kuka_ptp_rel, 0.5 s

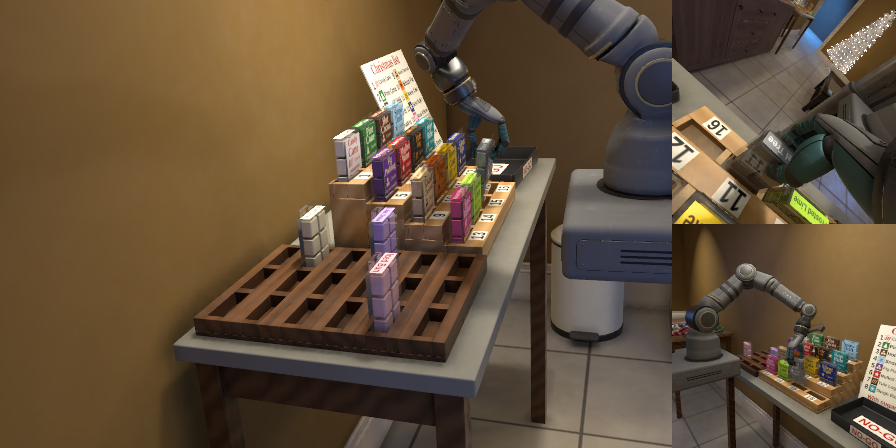R joints -4 44 -48 96 9 74 138, 342 -260 925, 12 -9 -99, -99 2 -12, 20, tips 12 23 104, 17 56 105, 3 57 105. Torso joints 572. Base. Camera 132 1093 1259, 35 -88 -32, -94 -34 -10

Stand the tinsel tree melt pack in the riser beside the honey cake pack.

PTP_REL {A1 1.12, A2 2.00, A3 0.89, A4 -0.52, A5 1.34, A6 -0.98, A7 0.54}
GRIP(5.5)
